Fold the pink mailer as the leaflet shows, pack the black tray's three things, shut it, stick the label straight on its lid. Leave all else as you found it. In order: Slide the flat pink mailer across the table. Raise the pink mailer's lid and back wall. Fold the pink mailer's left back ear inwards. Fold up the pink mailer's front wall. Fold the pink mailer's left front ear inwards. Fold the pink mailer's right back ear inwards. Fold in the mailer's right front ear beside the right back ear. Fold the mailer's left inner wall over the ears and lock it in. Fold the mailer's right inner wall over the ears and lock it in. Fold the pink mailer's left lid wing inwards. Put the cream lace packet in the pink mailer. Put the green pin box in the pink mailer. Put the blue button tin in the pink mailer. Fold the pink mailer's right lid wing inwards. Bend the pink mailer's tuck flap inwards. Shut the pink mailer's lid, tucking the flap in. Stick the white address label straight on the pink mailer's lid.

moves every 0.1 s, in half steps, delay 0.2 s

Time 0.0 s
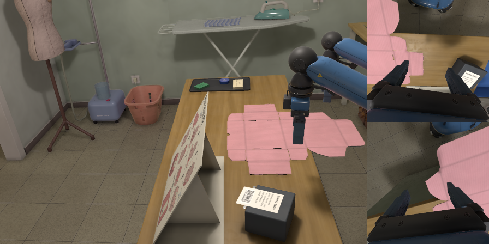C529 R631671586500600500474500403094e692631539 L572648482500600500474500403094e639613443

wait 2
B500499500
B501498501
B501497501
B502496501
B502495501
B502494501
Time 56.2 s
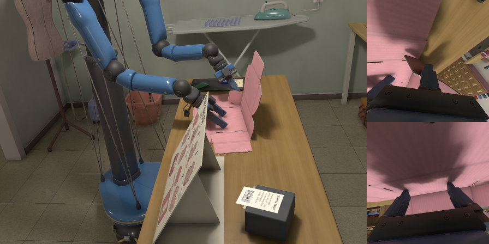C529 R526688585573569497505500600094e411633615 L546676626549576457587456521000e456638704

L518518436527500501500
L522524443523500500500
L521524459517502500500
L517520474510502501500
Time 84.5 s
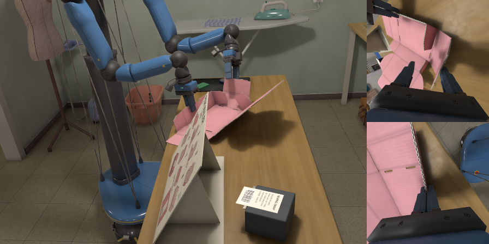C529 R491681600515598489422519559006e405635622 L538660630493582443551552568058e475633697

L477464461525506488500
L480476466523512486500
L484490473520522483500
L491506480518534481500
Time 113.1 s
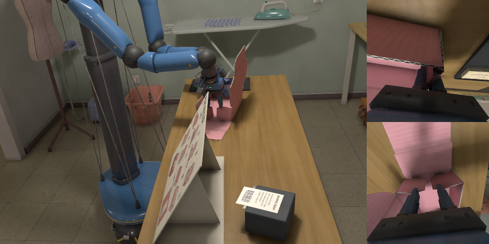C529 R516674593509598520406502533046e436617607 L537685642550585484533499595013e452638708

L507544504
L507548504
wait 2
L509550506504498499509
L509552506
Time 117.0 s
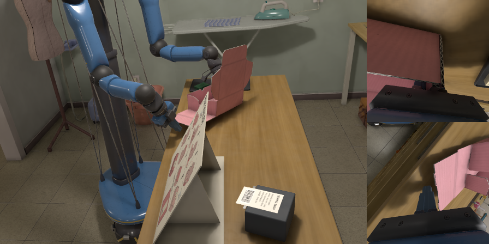C529 R478683566545583532551446567000e398634607 L538687638534584458560515579013e452638709

R526452539507498496500
R524474535504498499500
R524502532
R523532528
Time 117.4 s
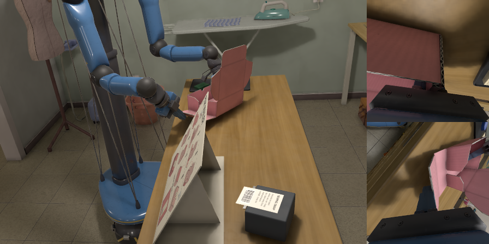C529 R483673573550578538548438563000e399635608 L538687639535584459560514579014e452638709

R519550524
R516550524 L497500494494500503500
R513536518 L500500500501500499500
R511516517 L499500499507500493500
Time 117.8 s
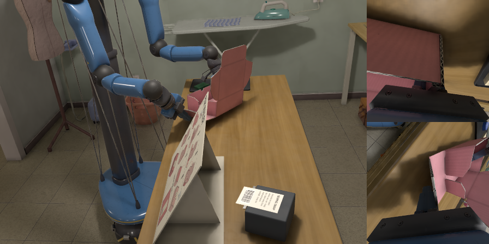C529 R488681579550578539547438563000e400635610 L538687638534584458559515579014e452638709

R510502515 L496502496508500491500
R510494515 L494504494510500493500
R510492513 L494506494510500493500
R509492508 L496512496506500494500
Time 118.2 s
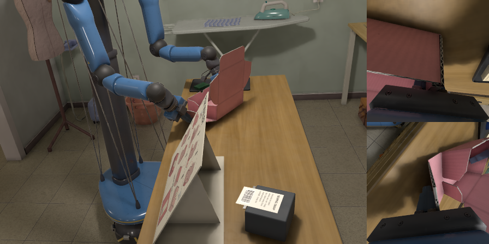C529 R489683581550578539548438563000e400635611 L538688638540585465560504580014e452638708

R506494506 L497518497503500497500
R503496503 L499522499
L499524499
hold
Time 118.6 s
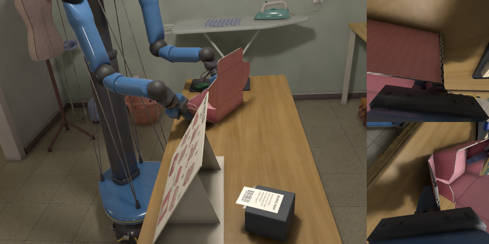C529 R490681583550578538548438563000e400635611 L538688638542585468561500580013e452638708

hold
hold
hold
R501498499
hold
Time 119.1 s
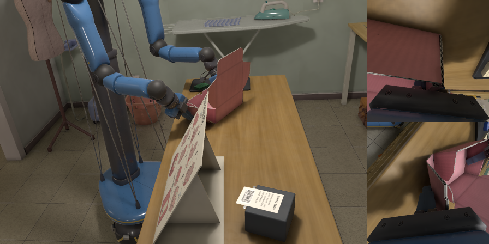C529 R490681583550578539547438563000e400635611 L538688638542585468561500580013e452638708

R501500499
R501500499500500500500
hold
hold
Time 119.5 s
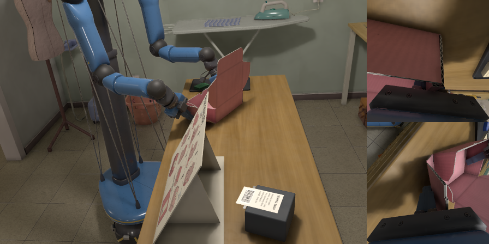C529 R490681583550578538547438563000e399635611 L538688638542585468561500579013e452638708

R506502497 L501526499
R510502496 L506526497 B498499500
R514500494 L510526496 B495498500
R514502494 L510526496 B494498500
hold
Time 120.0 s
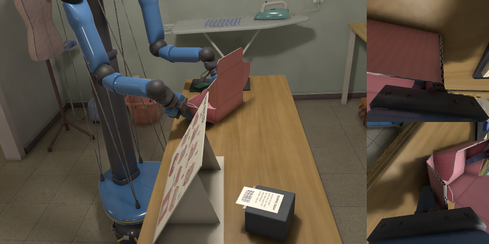C529 R490681583550578538547438563000e400635611 L538688638542585468561500580013e452638708

L500526500
hold
hold
hold
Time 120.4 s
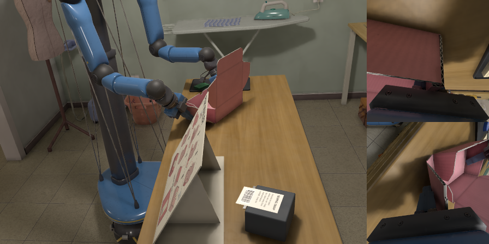C529 R490681583550578538547438563000e399635611 L538688638542585468561500579013e452638707

R509496503 L504502499500500500500
R516488507
R524476515
R528468525
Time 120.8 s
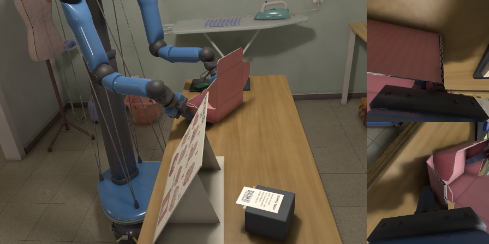C529 R490680583550578538547438563000e400635611 L538687638542585468561500580013e452638707

R530462532503500497500
R530464538507500493540
R529470537508500491540
R526476531508500494540
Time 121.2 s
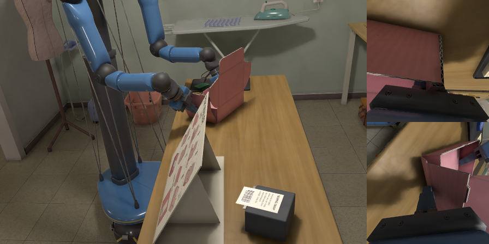C529 R497673589551577539547437562000e402634612 L538688637541585468560501580013e452638707

R520482522507500496540
R514488520504500496540
R511496520503500497540
R511500520503500497528
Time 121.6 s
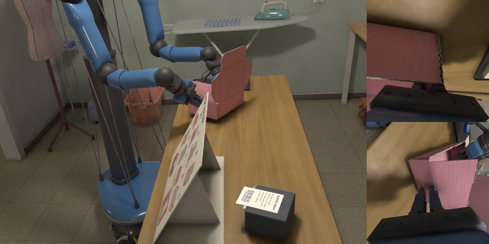C529 R500669593553573542545433559021e403634612 L539687638539585465561505579015e452638708

R511500523
R513504524501498499500 L489504489
hold
hold
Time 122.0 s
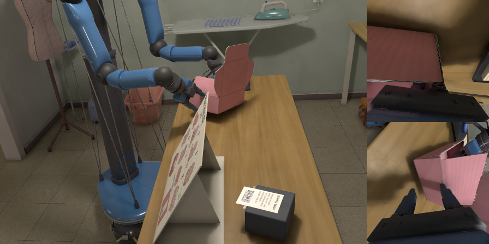C529 R500668593554572542545432558061e402634612 L539687639538584462561509579017e452638708

R514506525497498503500
R516508527492498506500
R520512531485498513500
R521518535479498519500
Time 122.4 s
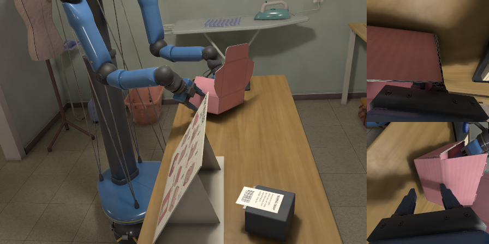C529 R500668593553575540546435561060e403634612 L540688639538584462561508579017e452638708

R524522538475498520500
R501500501500500500500 L501500501500500500500
R501494499510500493500
R504504499501502499497
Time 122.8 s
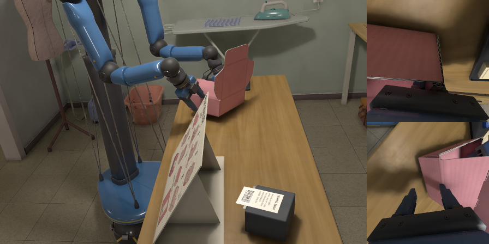C529 R500669593544585530552449569061e406633613 L540688641538585463561508579015e452638708

hold
hold
hold
hold
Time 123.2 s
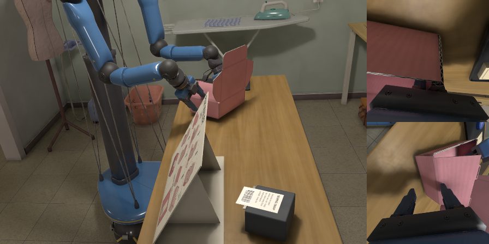C529 R500669593546582533550445566060e405633613 L540688641538585464560507580013e453638708

L500502500501500496500
R500500503501500499500 L500502500504500493500
R500498506503500497500 L500502500504500493500
R501496510507500496500 L500506500504500493500
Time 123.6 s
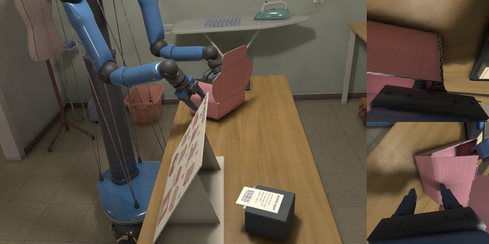C529 R500669593547582533550444566059e405633613 L540687641539585466560504580013e452638708

R504496513510500493500 L500510500503500494500
R510498518511500491500 L500516500501500496500
R514500523513500490500 L501522501
R514502520511500491500 L501526501
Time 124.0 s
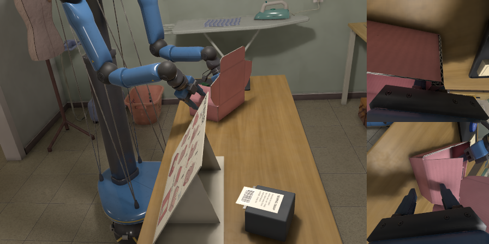C529 R501668596551577538547438562060e404634613 L540688640541586469561500579013e453638707

R511502514508500494500 L501528501
R510502507
hold
R506502500500500500500
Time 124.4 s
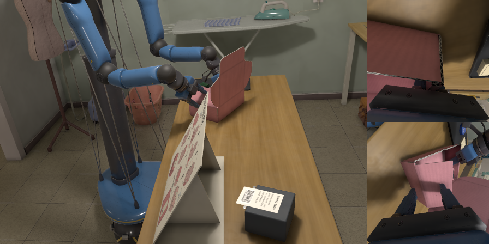C529 R503668599554572543544432558060e403634614 L540688640541586469561499580013e453638707

hold
R506502500500500500504
R507504501496500504500
R509506503490500507500
R510510504485500513500
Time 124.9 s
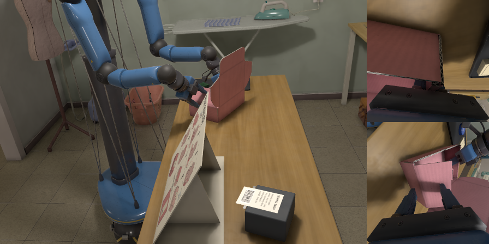C529 R503668599555572543544432558060e403634614 L540688640541586469561499580013e453638707

R511512506479500519500
R511516508473500521500
R510518507472500523500
R510520504472500523500
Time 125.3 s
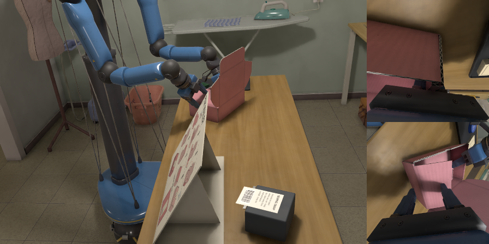C529 R504670600546583532550446567063e407633615 L540688640542586469560499580013e453638707

R509524503470500521500
R508528500469502517500
R510532499469504514489
R508536494468504507500
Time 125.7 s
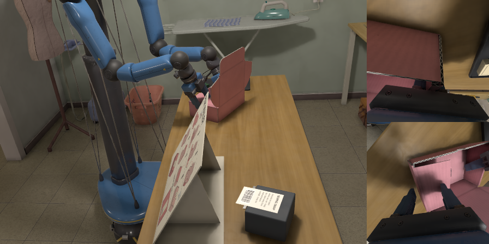C529 R505674601533594512557470577063e411632618 L540688640542586469560499580013e453638707

R510538490466502500477
R508538486467502493500
R510534482470504490477
R507528479474502489500
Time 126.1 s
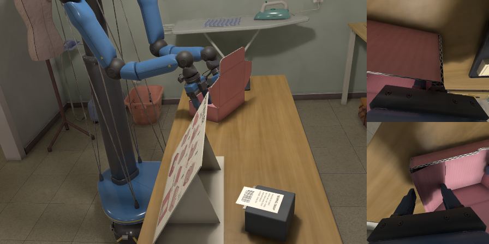C529 R506681600530595488559491580049e410633622 L540688640542586469560500580013e453638707

R507524479479500487495
R504516479484500490500
R500512477487502493490
R500512480491502497484
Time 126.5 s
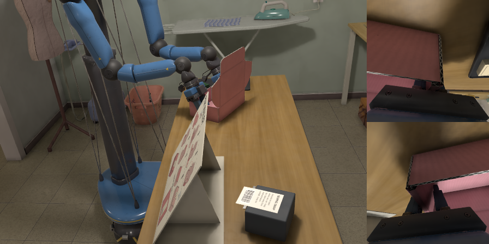C529 R507685597539588472560499580030e405635624 L540688640542585469560500580013e453638707

R503514486493502501500
R506514489
R506514491494502503492
R506514491
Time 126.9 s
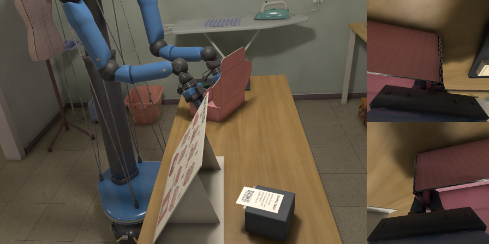C529 R506684596542585468559501581015e404635625 L540688640542585469559500581013e453638707

hold
R504518493
R503524491496504501500
R503534491
R500542492
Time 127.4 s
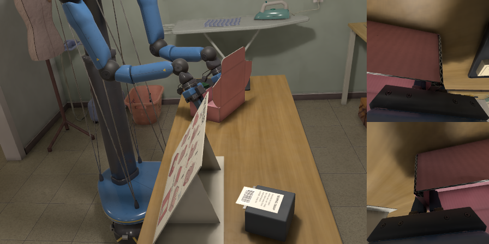C529 R506684595542585468559501581013e404635624 L540688640542585470559499581013e453638707

R499548490
R499552490
R499554490
hold
hold
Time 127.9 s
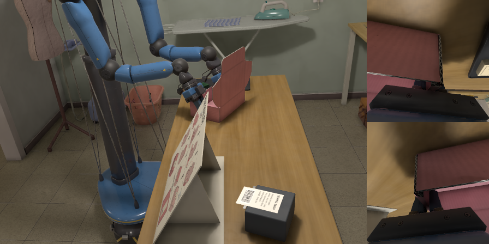C529 R506684595542585468559501581013e404635624 L540688640542585470559499581013e453638706

R497556492496504501509
hold
R496560490
R494558492497504503509
R494556492
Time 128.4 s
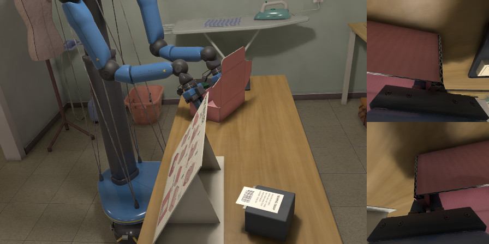C529 R507686595543584467559501581015e403635625 L540688640542585470559499581014e453638707

R496542490
hold
R499540490
hold
hold
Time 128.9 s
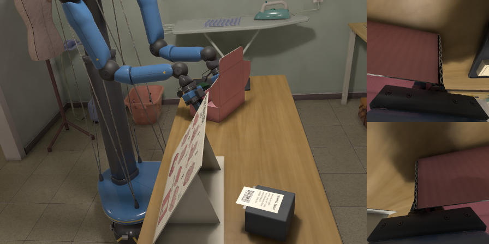C529 R506688596542585468559502581015e403635625 L540688640542585469560500580013e453638707

R499538490496504501506 L501526501497502497517
R499536493497502500500 L500522500
R500532494 L500518500
R500530497499502501500 L500510500500502497500
R499528499 L500498500501502499500
R499526499500502500500 L501484499501500501500
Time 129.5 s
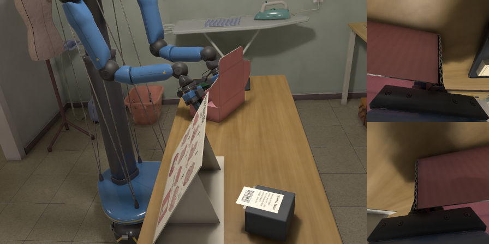C529 R506688596542585468559501581014e403635625 L540688640542586469560500580023e453638707

L501462499504500507500
L501446501509500511500
L501440507511504514500
L503438511513508515522
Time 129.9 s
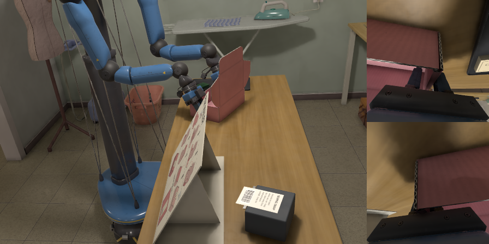C529 R506688596542585469559501581014e403635625 L539681641538588472560499580030e455638705

L511450520506518506500
L523464528497528494500
L531478534491538483500
L537486531484544476500
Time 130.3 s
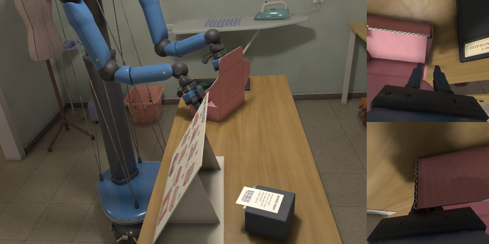C529 R506688596542585469559501581014e403635625 L540669645530592474568499573042e459637704

L544490518483544475500
L551494505484544473500
L555500493483546472500
L556502483481546473500
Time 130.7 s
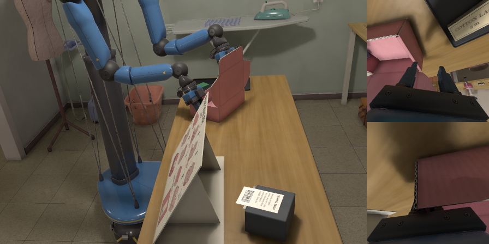C529 R506688596542585469559501581014e403635625 L548665650534582454587491548052e458638707

L558502478483546475500
L555502478484544473500
L554500480483544472500
L554500480484546473500
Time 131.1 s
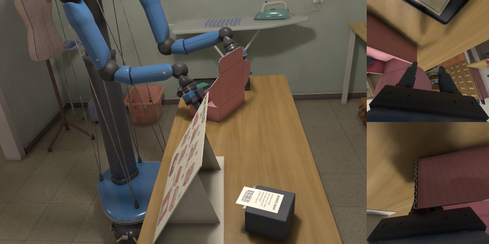C529 R506688596542585469559501581013e403635625 L560665647529568432596477517052e468636707

L554502480483546475500
L552504481483544475500
L549504484484542473500
L545502486487540476500
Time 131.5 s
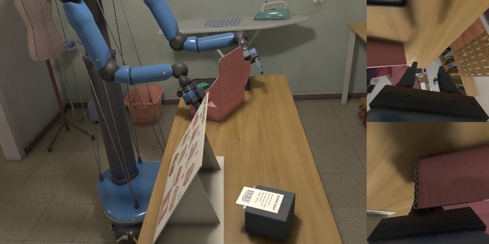C529 R506688596542585469559501581014e403635625 L571664643515553416590458489052e487629705

L534502488489530483500
L523504491493520490500
L513506496497510494500
hold
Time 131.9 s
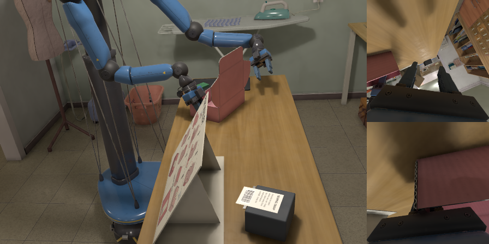C529 R506688596542585469559501581014e403635625 L579664641499542409577443473052e505616704

hold
hold
hold
hold
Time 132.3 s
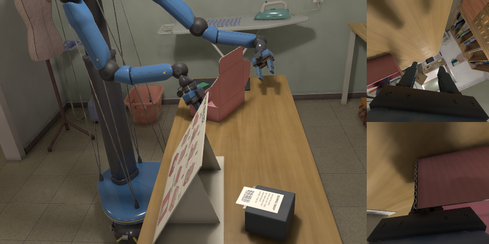C529 R506688596542585469559501581013e403635625 L580664640498542409575441471052e507615704

hold
L501506499
hold
L504504499
hold
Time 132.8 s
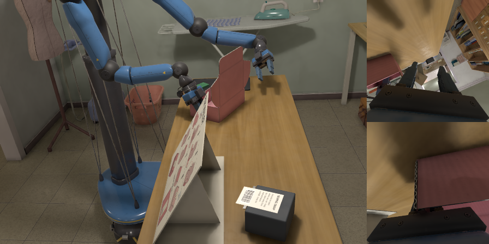C529 R506688596542585469559501581013e403635625 L580664640498542409575441471052e506616704

hold
R499526499497502500490 L500504494503500506500
L497504492506500511500
L491502486510498518500
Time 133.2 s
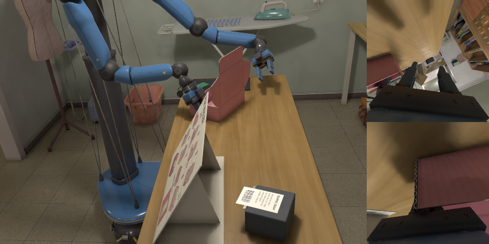C529 R506688596542585469559501581013e403635625 L580664640497542410576442470052e506615704

L486502483514498525500
L483502480516498530500
L483500480514498531500
L480500483516498530500
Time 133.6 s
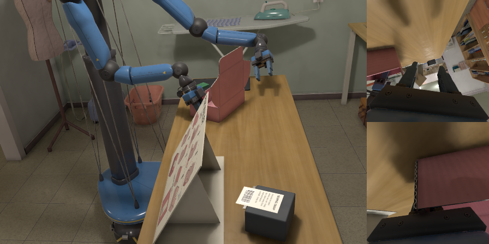C529 R506688596542585469559501581013e403635625 L577664638491549413584457467052e506615702

L477500489514500528500
L469502500511504523500
L462502513510508515500
L453506516509514511500
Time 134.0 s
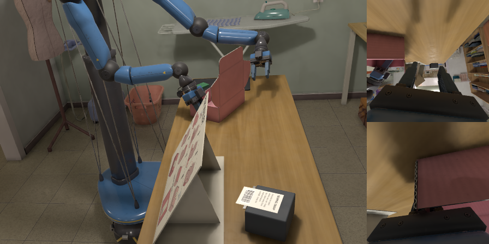C529 R506688596542585469559501581013e403635625 L570663635479555419591481464052e506615699

L446506509506516511500
L442506493504514510500
L440506478504512507500
L449504464503508506500
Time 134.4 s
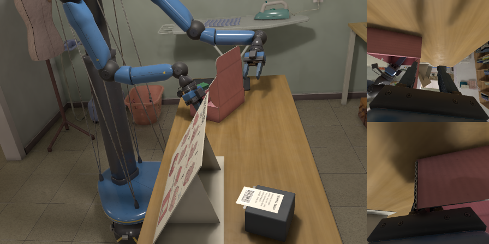C529 R506688596542585469559501581013e403635625 L559664637467557425588490454052e501619699

L461504456
L476504454
L491504455500500500460
L498504467500500500460
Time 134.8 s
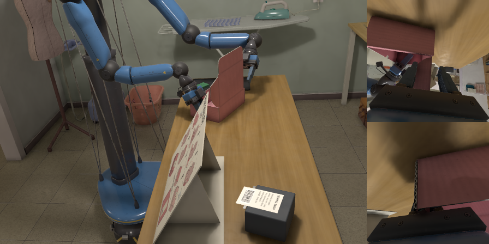C529 R506688596541585468560501580013e403635625 L549664629463557427587493451053e496622696

L501504482500500500460
L500504492
L500504497500498500464
L497504500
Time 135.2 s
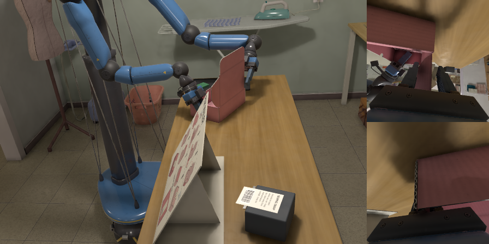C529 R506688596541585468560501580013e403635625 L548664625463557427587493450033e496622694

L494506500
L494506497
L494506497
hold
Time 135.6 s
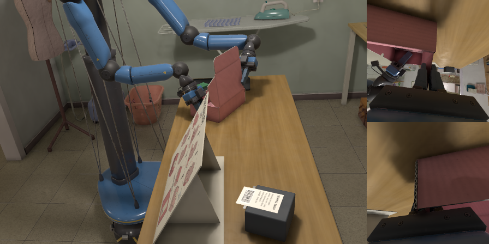C529 R506688596541585468560501580013e403635625 L547664625463558427587493451012e494623695

L497506494499500501540
hold
hold
hold
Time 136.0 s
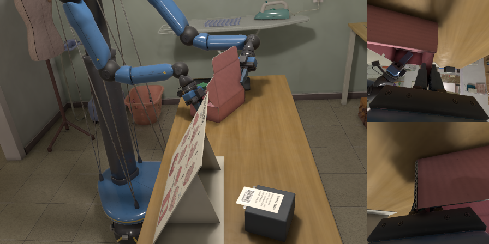C529 R506688596541585468560501580013e403635625 L547664626463557427587493451012e494623695

hold
hold
hold
hold
